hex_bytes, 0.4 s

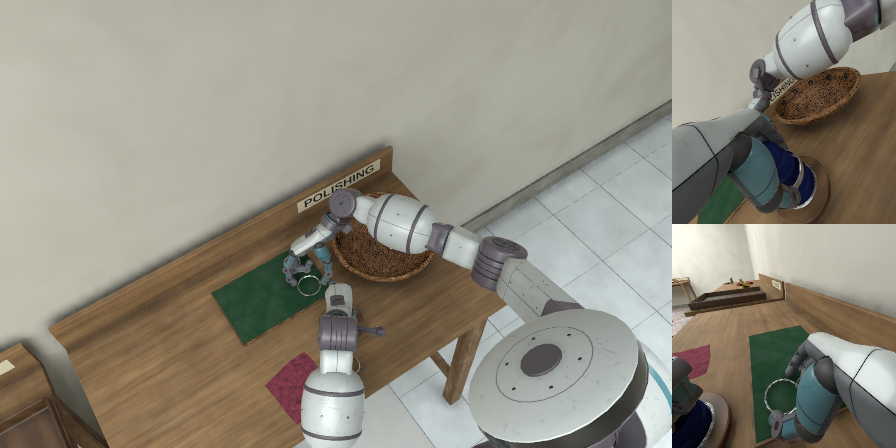R -133 1594 918, 1 82 -58, -100 -1 -2, 41, tips 22 16 147, 22 100 149, 9 54 93. L -36 1534 786, 0 98 17, 12 17 -98, 62, tips 22 -16 153, 30 -98 155, 5 -99 154. Base. Camera 1619, -3 82 57, 100 4 0

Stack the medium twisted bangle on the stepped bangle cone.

7D980788E800800800A8880A80D7ED8017F97ED8008008007FD7B785180080080099A800800800800800800800800800800800800
